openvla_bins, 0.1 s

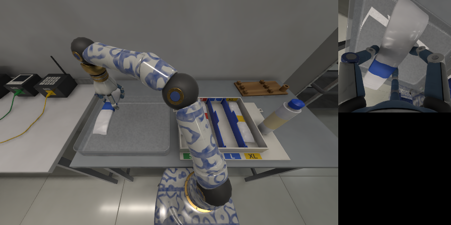R -272 -55 564, -5 55 83, 100 8 0, 70, tips 0 -46 147, 37 24 147, -33 21 147. Base. Head 0 52. Camera 568, 0 -62 -78

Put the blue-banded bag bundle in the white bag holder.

147 127 128 129 128 127 98 128 127 128 128 128 128 128 128 128 128 128 128 128 128
